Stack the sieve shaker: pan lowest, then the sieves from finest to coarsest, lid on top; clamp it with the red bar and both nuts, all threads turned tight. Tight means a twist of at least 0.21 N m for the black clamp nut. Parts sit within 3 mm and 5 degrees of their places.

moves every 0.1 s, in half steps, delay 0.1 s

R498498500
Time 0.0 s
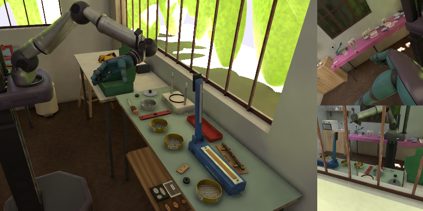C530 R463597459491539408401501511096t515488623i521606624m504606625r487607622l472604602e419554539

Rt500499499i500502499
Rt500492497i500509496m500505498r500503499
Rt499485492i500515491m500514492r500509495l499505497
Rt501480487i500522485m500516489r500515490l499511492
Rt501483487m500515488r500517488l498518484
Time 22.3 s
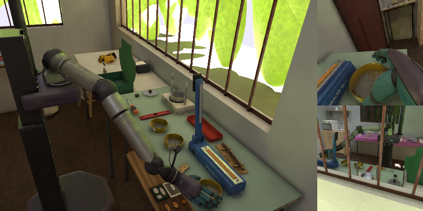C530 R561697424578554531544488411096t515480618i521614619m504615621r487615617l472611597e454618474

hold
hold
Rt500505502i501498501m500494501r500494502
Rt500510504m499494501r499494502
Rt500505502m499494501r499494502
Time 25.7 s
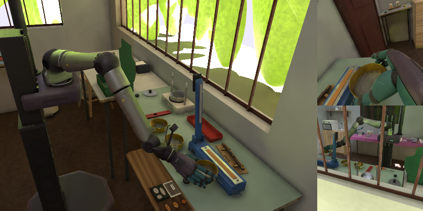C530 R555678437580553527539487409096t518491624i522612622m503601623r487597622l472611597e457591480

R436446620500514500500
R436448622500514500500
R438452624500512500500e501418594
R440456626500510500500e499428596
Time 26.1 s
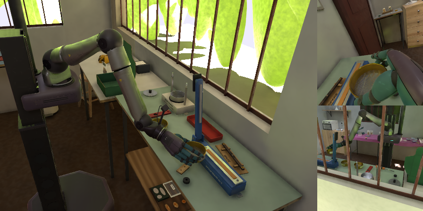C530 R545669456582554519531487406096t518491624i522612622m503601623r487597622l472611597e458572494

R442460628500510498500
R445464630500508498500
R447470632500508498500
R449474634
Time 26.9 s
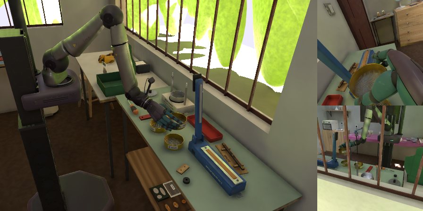C530 R528660498584554512523486404096t518491624i522612622m503601623r487597622l472611597e456555523

R459498638500498498500
R461502635500496498500
R463508635498494498500
R463510635500492500500
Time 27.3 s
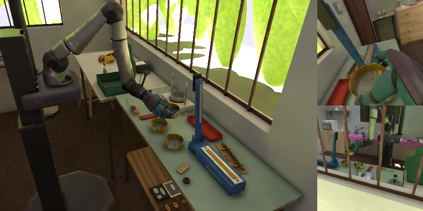C530 R521660521584553513523486404096t518491624i522612622m503601623r487597622l472611597e455553535

R463512635500492500500
R465512635500492500500
R467514635500492498500
R469516635500490498500
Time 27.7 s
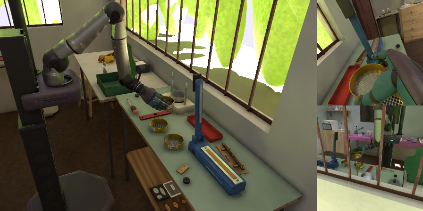C530 R516662543583553516527486405096t518491624i522612622m503601623r487597622l472611597e454555547

R471516635500490498500
R475516635500490500500
R479518637500488500500
R487520635500488500500
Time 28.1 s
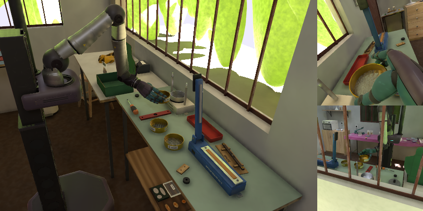C530 R511665566583553520532485407096t518491624i522612622m503601623r487597622l472611597e453559559

R499520630500488500500
R512520620500490500500
R523516591500492500500
R528510561
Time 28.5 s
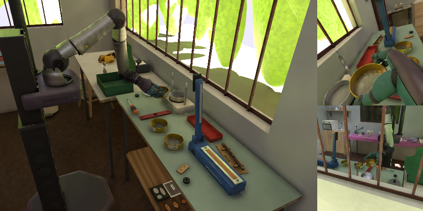C530 R511668585581553525537485409096t518491624i522612622m503601623r487597622l472611597e452565568

R523504531
hold
hold
hold
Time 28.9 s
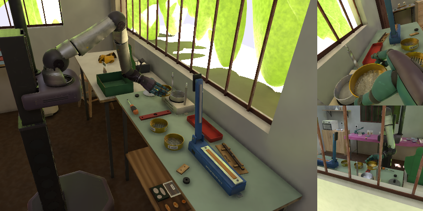C530 R515669594581553526539485409096t518491624i522612622m503601623r487597622l472611597e452569571

hold
hold
hold
R500498492
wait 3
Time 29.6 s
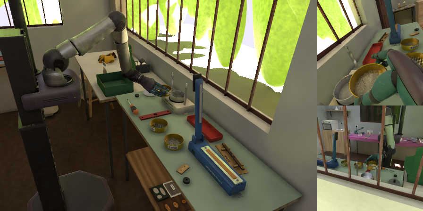C530 R515669593581553526539485409096t518491624i522612622m503601623r487597622l472611597e452569571

hold
R518500505
R539502515
R563502524
R575504529
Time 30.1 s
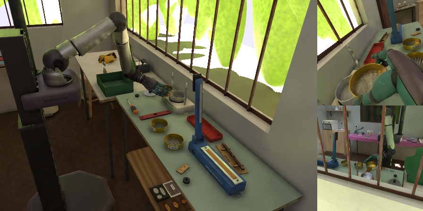C530 R519670595581553526539485409096t518491624i522612622m503601623r487597622l472611597e453569571

R581502533
R581504533502500500500
R575504531
R561508526
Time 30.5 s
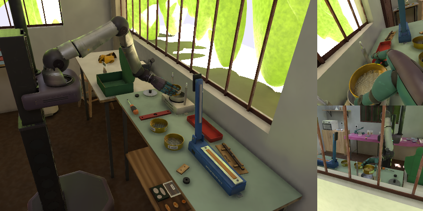C530 R532671601581553526539485409096t518491624i522612622m503601623r487597622l472611597e455575572

R541512517
R520518507
R506520500
R500518498
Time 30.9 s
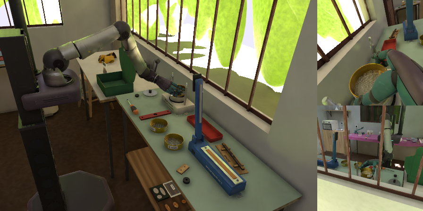C530 R539673604581553526539485409096t518491624i522612622m503601623r487597622l472611597e457580572

R498516498
R498516498
R498512498
hold
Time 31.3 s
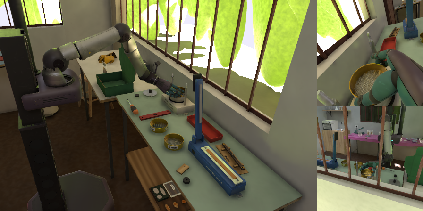C530 R539677604581553526539485409096t518491624i522612622m503601623r487597622l472611597e458583573

hold
hold
Rt499507501i500501499m500496500r501496500
Rt500502501m500499500r500499500
Rt500499500m500501500r500501500l500501499
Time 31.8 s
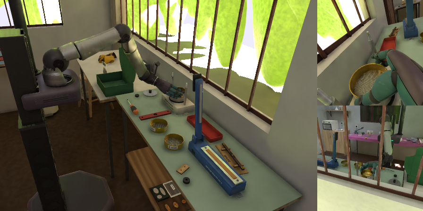C530 R539677604581553527539485409096t518491624i522611622m503601623r487597622l472611597e458584573

Rt500497500i500506497m500503500r500503500l500503497
Rt500496499i500512494m500505500r500505500l500505496
Rt498493497i500506496m501510499r500511498
Rt498495497i500499500m501507500l500499501
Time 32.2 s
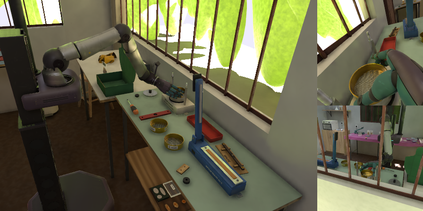C530 R539677604581553527539485409096t518487623i522613621m503604623r487600622l471614594e458584573

Rt498499499i499494503m501503501r501506499l500495504
Rm500499501l500492506
Rl500494505
Ri500499500
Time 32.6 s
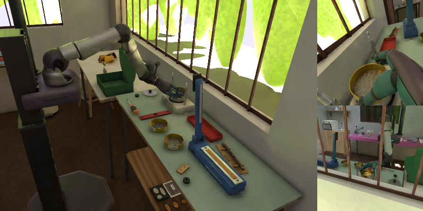C530 R539677604581553526539485409096t516484621i521610623m504611623r487610620l471611597e458584573

hold
hold
R488486492
R475474485
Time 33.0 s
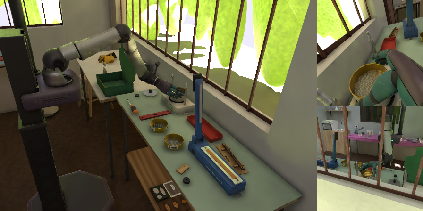C530 R539677604581553526539485409096t515484621i521608623m504610623r488610620l472608600e458584573

R461460475
R453456464500500502500
R450458440
R451464414498498506500
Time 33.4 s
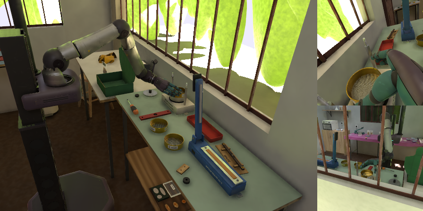C530 R534672601581553527539485409096t515484621i521609623m504610623r488610620l472608600e456577572

R458474387498498506500
R466484371496498508500
R473492361496498508500
R477496359496498510500e503458428
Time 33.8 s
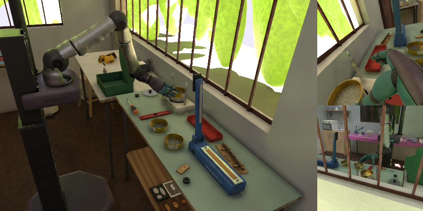C530 R527667585579556527541486410096t515484621i521609623m504610623r488610620l472608600e455566564

R477496359496498510500
R475496361498498508500
R473496361498498506500
R471498361498498506500
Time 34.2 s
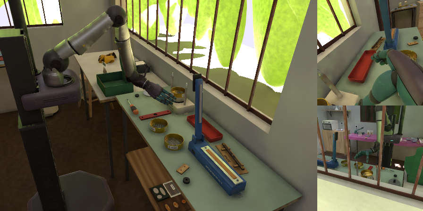C530 R523667562575560527543486411096t515484621i521609623m504610623r488610620l472608600e455559552

R469498361
R467502363
R467508363
R467514363502498500500
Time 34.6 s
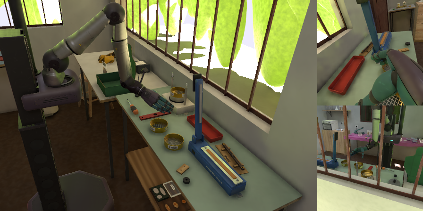C530 R518667539573562527544486411096t515484621i521609623m504610623r488610620l472608600e455555541

R469520363504498498500
R471526363504498496500
R475534365504500494500
R483540370504500492500
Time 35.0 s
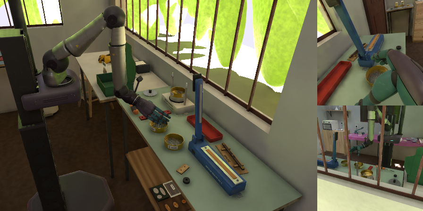C530 R514669520573562528545487412096t515484621i521609623m504610623r488610620l472608600e458557527

R494548386504500492500
R505550408504500494500
R516548443504500496500
R523540471
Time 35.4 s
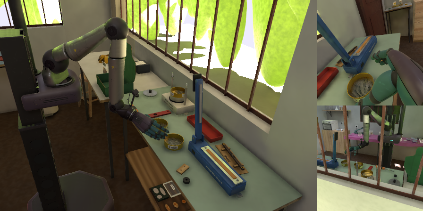C530 R512677498576558530545488411096t515484621i521609623m504610623r488610620l472608600e462567513

R518526491
R510510500
hold
hold
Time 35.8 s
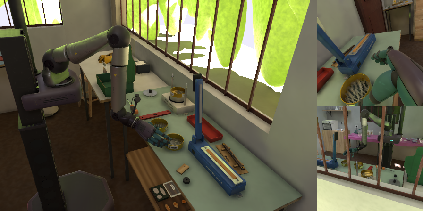C530 R515683494576557531545488411096t515484621i521609623m504610623r488610620l472608600e464573510

hold
hold
R498498502
R498498504
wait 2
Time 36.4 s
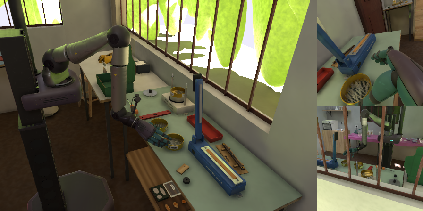C530 R516683494576557531544488411096t515484621i521609623m504610623r488610620l472608600e464572510

hold
R510512508500500498500t500495497i500505497m500504497r500505497l500504497
R525524517
R541540527
R549548530
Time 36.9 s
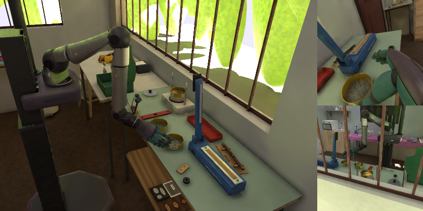C530 R517684495577556531544488411096t515481619i521612621m504613621r488613618l471610598e465574511

R549550530
R545548528
R539540521
R531532515
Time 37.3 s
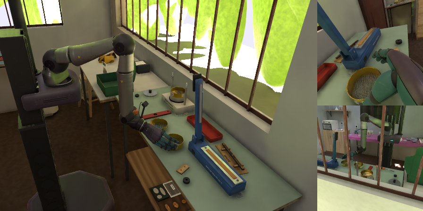C530 R526692500577556531545488411096t515479618i521613620m504614620r488614618l471611597e469582514

R518518509
hold
R500500502
hold
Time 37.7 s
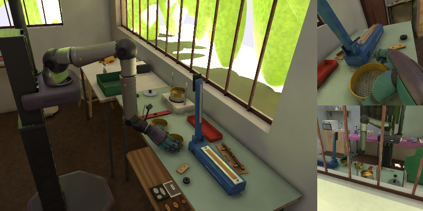C530 R530697502577556531544488411096t515479618i521613620m504614620r488614618l471611597e470587515

hold
Rt499504502i501498501m500495501r499494502
Rt500510504m500494501
Rt500505502m500494501r499494502
Rt501503501i500498501m500494501r500494502
